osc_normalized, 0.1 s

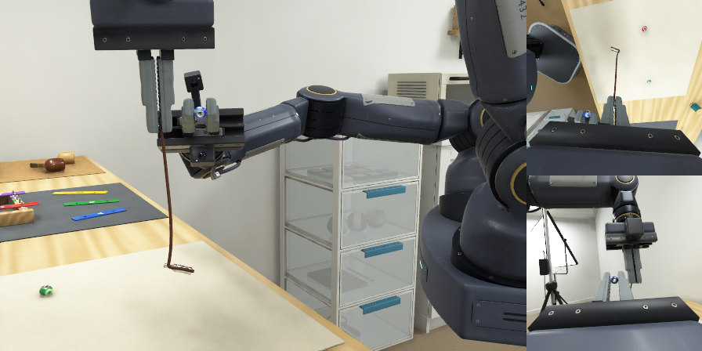R 437 373 197, -36 87 34, 92 39 -1, 13. L 460 428 190, 8 -16 -98, 85 52 -2, 2. Camera 216 897 230, 27 -94 -19, -96 -27 -1

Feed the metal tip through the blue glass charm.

[-0.020, 0.074, -0.007, 0.015, -0.003, 0.009, 0.81, -0.097, 0.078, 0.001, 0.006, -0.007, -0.054, 0.99]
